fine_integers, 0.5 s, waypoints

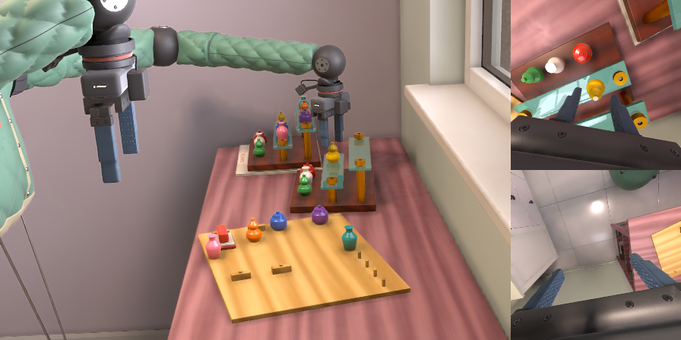R 524 -525 1180, 0 0 -100, 0 100 0, 110. L 841 496 889, 0 0 -100, 66 75 0, 48. Base. Camera 755 -1461 1463, -6 95 -31, 100 4 -7
52368,-52476,117973,6,-31391,-12,11000,84081,49557,88861,-11032,-29405,-41,4756,0,0,0

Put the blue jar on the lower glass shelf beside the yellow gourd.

52395,-52585,117934,10,-31400,-7,11000,80530,41995,91368,-7964,-30386,-72,5056,-3,7,6
